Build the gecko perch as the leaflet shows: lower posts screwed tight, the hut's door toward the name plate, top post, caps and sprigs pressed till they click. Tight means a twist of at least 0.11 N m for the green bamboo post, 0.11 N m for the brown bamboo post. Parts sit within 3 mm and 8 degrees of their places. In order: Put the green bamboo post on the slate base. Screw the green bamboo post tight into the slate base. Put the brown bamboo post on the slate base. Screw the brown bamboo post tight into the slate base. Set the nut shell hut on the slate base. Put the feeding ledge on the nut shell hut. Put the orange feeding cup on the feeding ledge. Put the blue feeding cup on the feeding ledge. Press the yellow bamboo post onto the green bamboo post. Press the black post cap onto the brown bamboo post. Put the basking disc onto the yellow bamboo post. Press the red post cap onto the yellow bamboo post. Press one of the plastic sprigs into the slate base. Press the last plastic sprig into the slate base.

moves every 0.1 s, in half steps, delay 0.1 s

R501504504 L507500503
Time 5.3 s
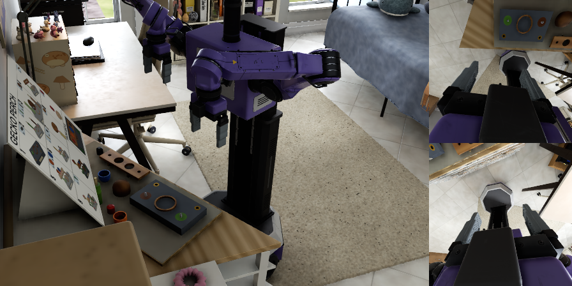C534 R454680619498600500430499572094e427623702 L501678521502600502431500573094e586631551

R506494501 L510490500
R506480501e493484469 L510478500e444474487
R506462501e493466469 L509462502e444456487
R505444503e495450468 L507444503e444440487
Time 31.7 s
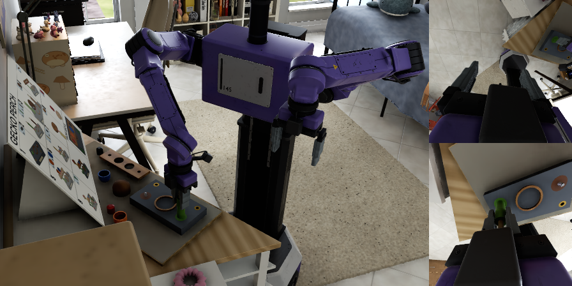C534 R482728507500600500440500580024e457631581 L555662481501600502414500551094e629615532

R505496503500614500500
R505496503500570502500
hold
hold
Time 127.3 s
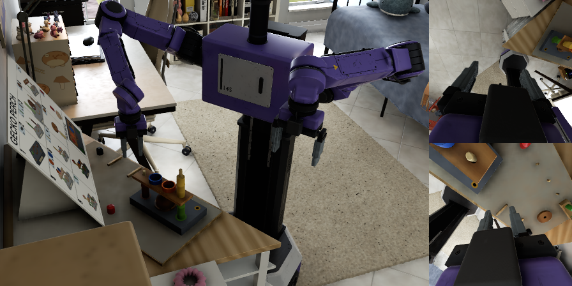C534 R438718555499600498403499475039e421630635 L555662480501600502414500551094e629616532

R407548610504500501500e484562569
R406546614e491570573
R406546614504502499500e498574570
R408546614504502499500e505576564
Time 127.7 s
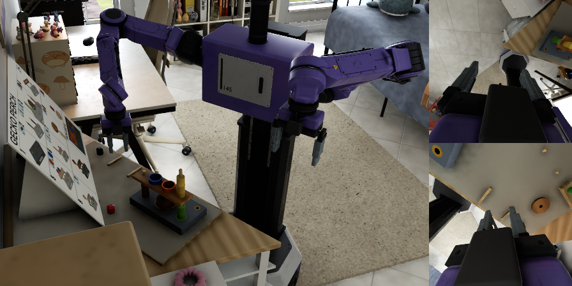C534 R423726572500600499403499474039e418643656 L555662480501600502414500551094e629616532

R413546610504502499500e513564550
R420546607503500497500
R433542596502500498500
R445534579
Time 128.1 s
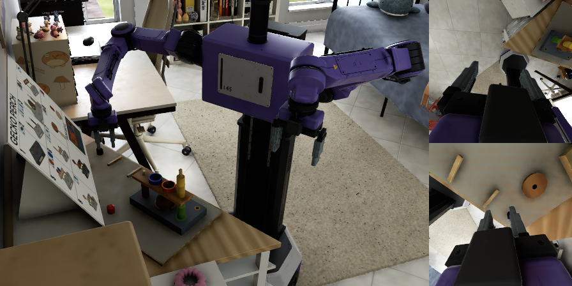C534 R409734588501600499403501474039e423663675 L555662481501600502414500551094e629616532

R467522554
R486512532
hold
R506500509
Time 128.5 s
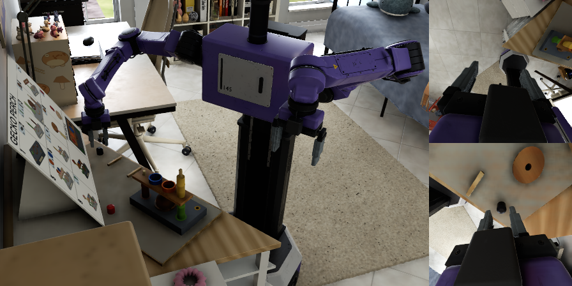C534 R402738595501600499403501475039e428671682 L555662481501600502414500551094e629615532

hold
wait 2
R508498507
R507496505
hold
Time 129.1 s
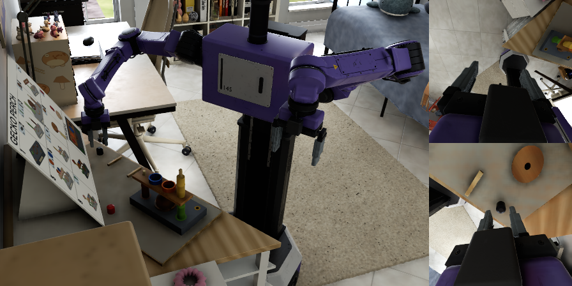C534 R402738595501600500403501475039e428671682 L555662481501600502414500551094e629615532

hold
hold
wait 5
R508518510
R509538512
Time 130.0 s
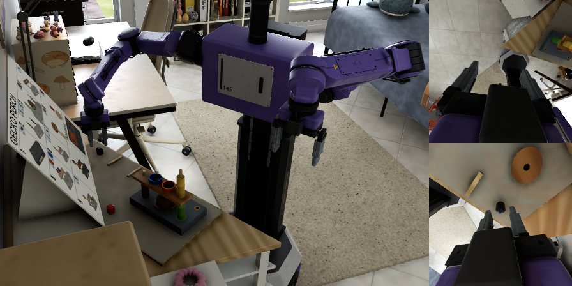C534 R402737595501600500403501475039e428670682 L555662480501600502414500551094e629615532

R507550515502500500500
R507544513
R506528511
hold
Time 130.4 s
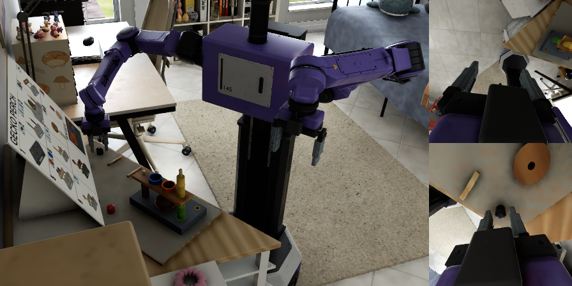C534 R402744596500600500403500475039e427669680 L555662481501600502414500551094e629615532

hold
hold
R509498512500500498461
hold
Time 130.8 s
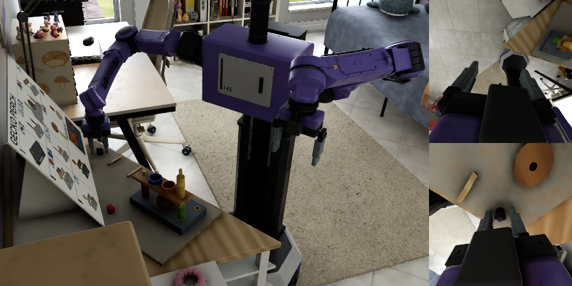C534 R402746595500600500403500475039e426668679 L555662481501600502414500551094e629615532

hold
hold
R511496512
R514476507499498496500
R520450498
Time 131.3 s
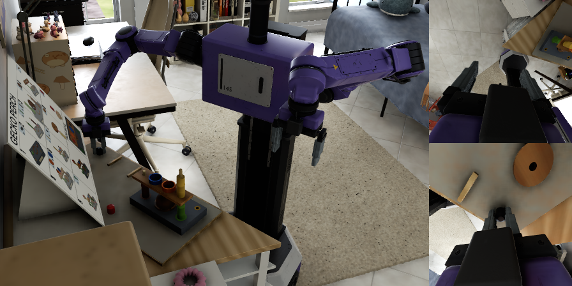C534 R402746595500600500403500475022e426668680 L555662480501600502414500551094e629615532

R531418481500496498500
R542398469502494498500
R550384457502492500500
R553382452504492499500
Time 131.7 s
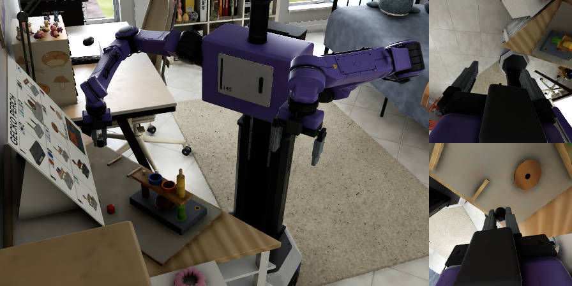C534 R405732590500600500404500473022e426668679 L555662481501600502414500551094e629615532

R556386445502492500500e453364393
R560400436502492498500e459350382
R568424424502492500500
R577452410500490500500
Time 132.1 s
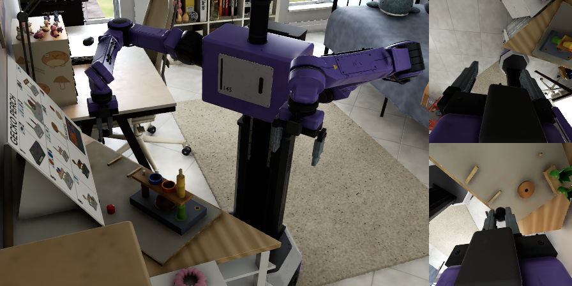C534 R414713578499600501405499468022e421656670 L555662481501600502414500551094e629616532

R587478398500488500500
R591494391498486498500
R591500389498486498500
R593504388498486498500
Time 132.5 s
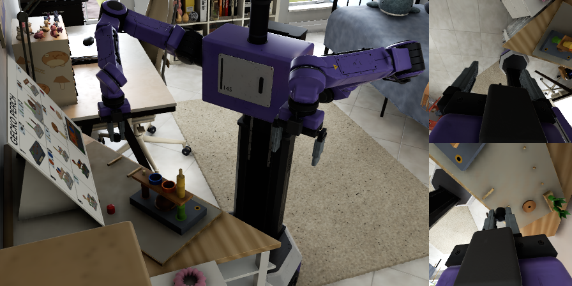C534 R428709561498600502408499462022e419634650 L555662480501600502414500551094e629615532

R591504391498486498500e535472319
R592504393498486498500e541492328
R584504403498488498500e543508346
R574504415498490498500e543516364
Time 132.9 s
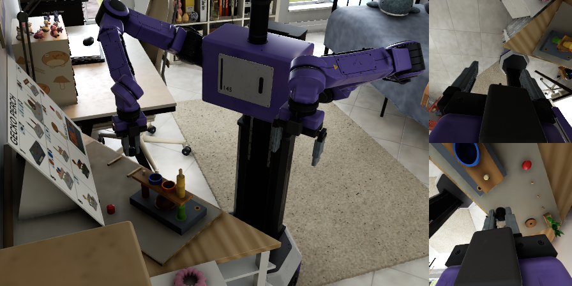C534 R443709542499600502411500454022e424625627 L555662480501600502414500551094e629616532

R556506435498492498500
R541508452
R523508473
R510506490
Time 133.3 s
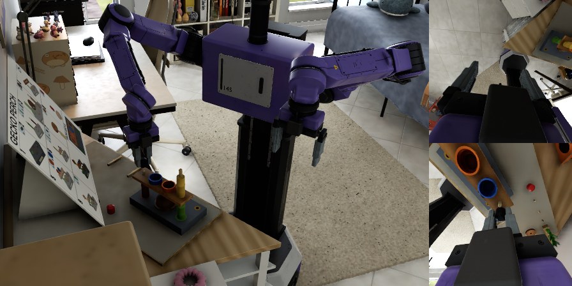C534 R452710531499600501413500451022e430624612 L555662480501600502414500551094e629616532

hold
hold
hold
hold
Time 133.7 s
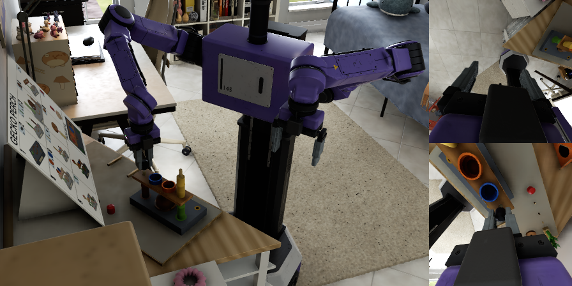C534 R453710530500600501413500451022e431625611 L555662480501600502414500551094e629616532

R501502506
R501504506
hold
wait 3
R503500503
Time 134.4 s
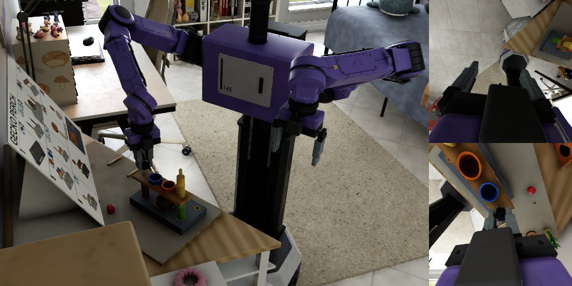C534 R453711530500600501413500451022e430625611 L555662480501600502414500551094e629616532

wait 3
R499508504
R499518504
R497524505
R499526504
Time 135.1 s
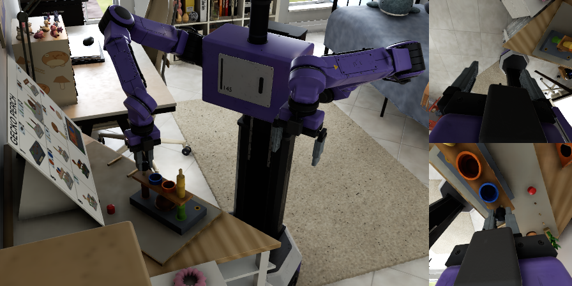C534 R453712530500600501413500450022e430625610 L555662481501600502414500551094e629616532

R499526504
R501526504498500500500
R501518504
hold
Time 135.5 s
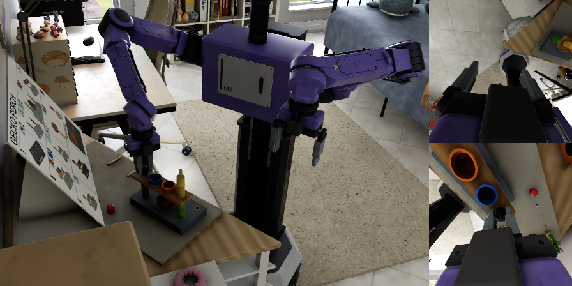C534 R453717530500600500413500450022e430627609 L555662480501600502414500551094e629616532

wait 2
R501508504
R501514504
R501520504
R499524504
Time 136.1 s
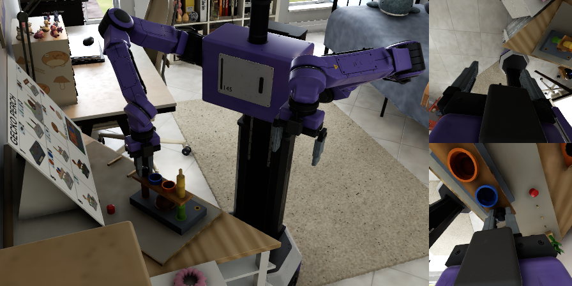C534 R453718530499600500413499450022e430627609 L555662481501600502414500551094e629616532

R501524504
R501526506
hold
hold
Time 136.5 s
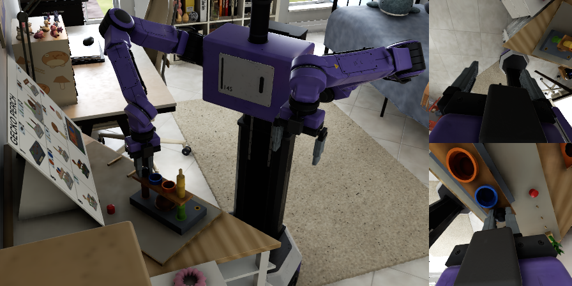C534 R453718530499600499413499450023e430627609 L555662481501600502414500551094e629616532

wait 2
R501510506
R501500506e505530466
R501498506
hold
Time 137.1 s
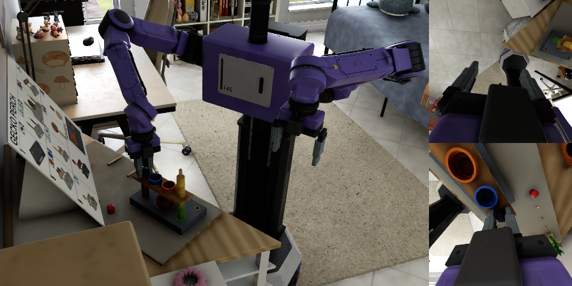C534 R453718530500600499413499450022e430628609 L555662480501600502414500551094e629616532

hold
L508498507
R501498506502500502500
hold
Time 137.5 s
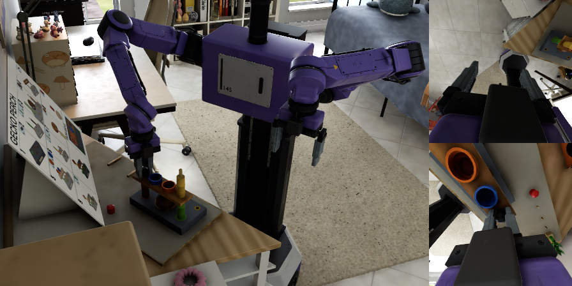C534 R453718530500600499413499450022e429628609 L555662480501600502414500551094e629616532

hold
R501498506500500502511
hold
hold
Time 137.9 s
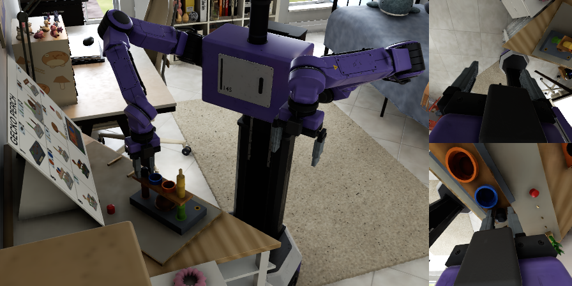C534 R453718530499600500413499450033e430628609 L555662480501600502414500551094e629615532

R501500504
R498498502
R497480507
R494464518
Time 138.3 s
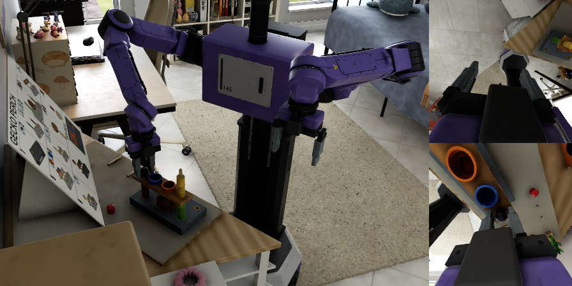C534 R452718530499600500413499450033e430628609 L555662480501600502414500551094e629615532

R480476549
R460506582500500500500
R441534607e457540558
R426548612500500500540e455550567
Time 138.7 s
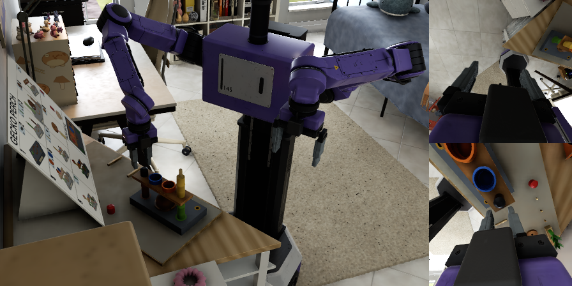C534 R449715538499600500413499450033e427626616 L555662480501600502414500551094e629615532

R414552604e458558564
R404554596e467558558
R398552589502502502500e474556551
R394552586e481554545
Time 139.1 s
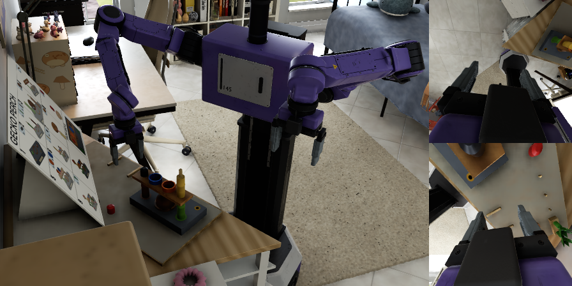C534 R434724555500600499414499450073e419633635 L554662481501600502414500551094e629615532

R389550583e487550534
R386552579e490546522
R380550570e493536506
R379548558502500500500e493524479
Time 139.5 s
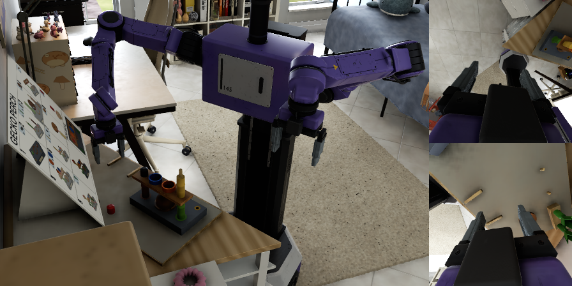C534 R416732567500600499413500450073e417644650 L555662481501600502414500551094e629616532

R387542545e492514455
R398536532e491506437
R419524521e491498428
R440518517e491498428
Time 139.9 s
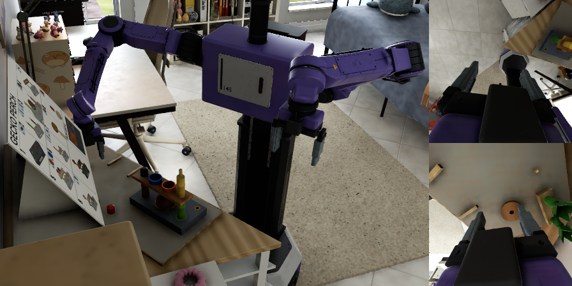C534 R397740573501600500413501450073e416649655 L554662480501600502414500551094e629616532

R466508511
hold
hold
hold
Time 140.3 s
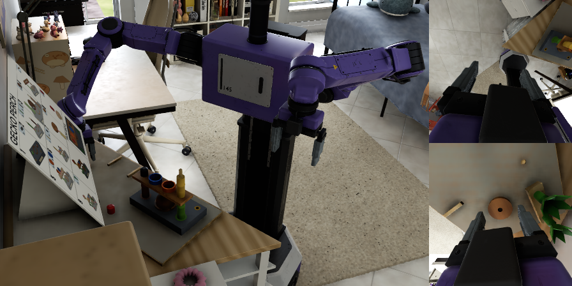C534 R390742573501600499413500450073e416650653 L555662481501600502414500551094e629615532

hold
hold
R502498510
R504498509
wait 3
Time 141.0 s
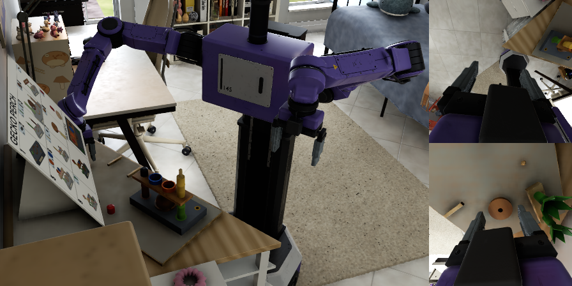C534 R391742573500600499413500450073e416650653 L555662481501600502414500551094e629615532

R502512510502502502500
R502524510
R502530512
R500528510
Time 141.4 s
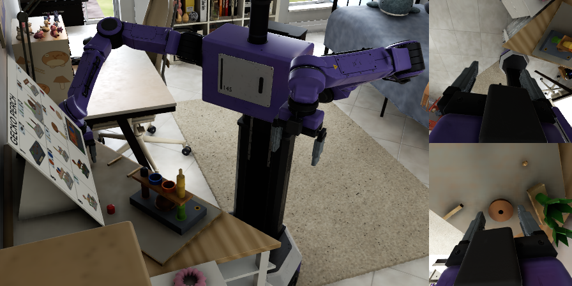C534 R391744573500600500413500451073e416650652 L555662481501600502414500551094e629615532

hold
R500508510
hold
hold
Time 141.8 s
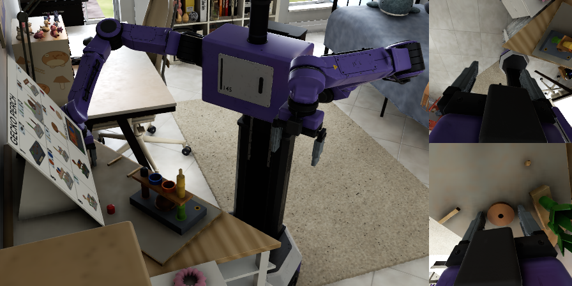C534 R391747573500600500413500451073e416650650 L554662480501600502414500551094e629615532

hold
R501498512502500502476
hold
hold
hold
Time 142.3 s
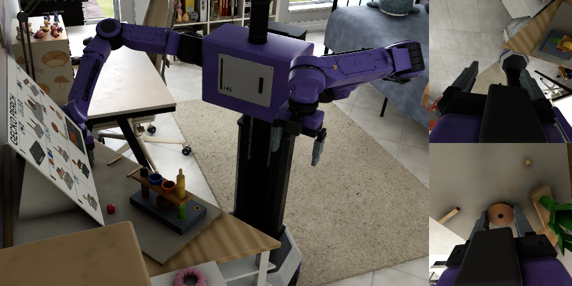C534 R391747573500600500413500450054e416650650 L555662480501600502414500551094e629615532

R504486509
R508462507500502500493
R518432498500502500504
R532404487
R545388480
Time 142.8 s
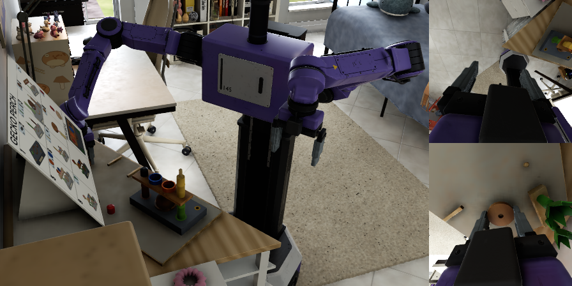C534 R392742572500600500413500451054e416649652 L554662480501600502414500551094e629615532

R552380475e503452446
R554378474e504450440
R553378472
R553378472
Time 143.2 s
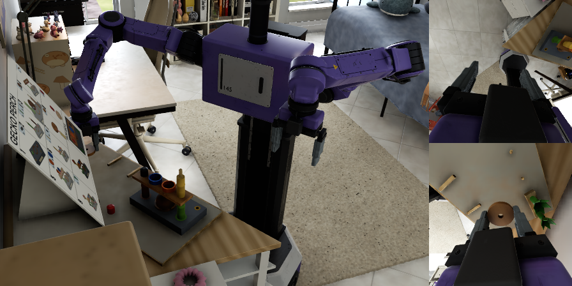C534 R400723566499600499413499451054e417644653 L555662480501600502414500551094e629615532

R555378470
R560384465
R569394459
R581416448e524434393
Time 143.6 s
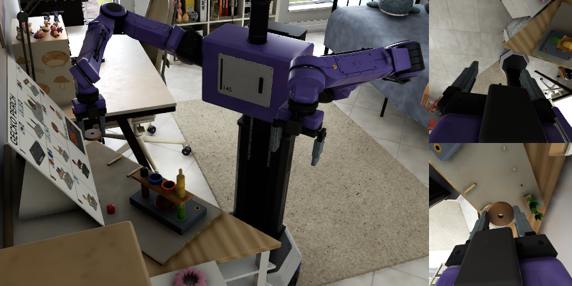C534 R409703560499600500413499451054e419635650 L554662481501600502414500551094e629615532

R595442439e528444380
R606470430e531454367
R611488425e536462360
R612498423e541472356
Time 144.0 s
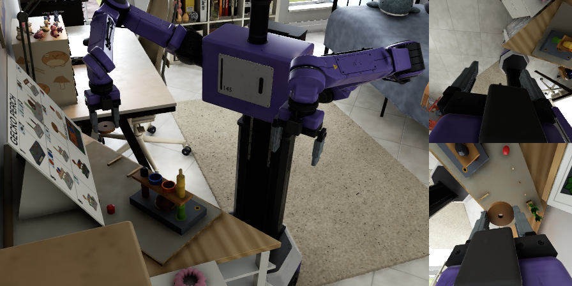C534 R424691549499600501413500451054e423624639 L555662481501600502414500551094e629616532

R614502423e545482357
R614502423e552492358
R614500421
R612502421
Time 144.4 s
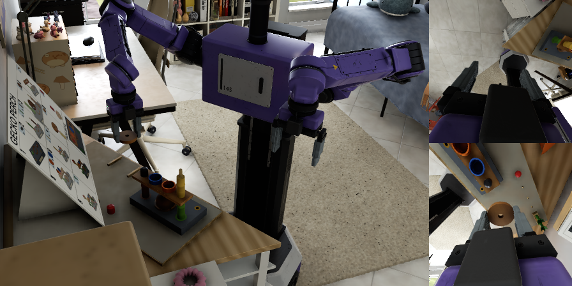C534 R443690536499600501413500451054e430617623 L555662480501600502414500551094e629615532

R614502421
R612502423e573526370
R612500423e575538374
R603502429
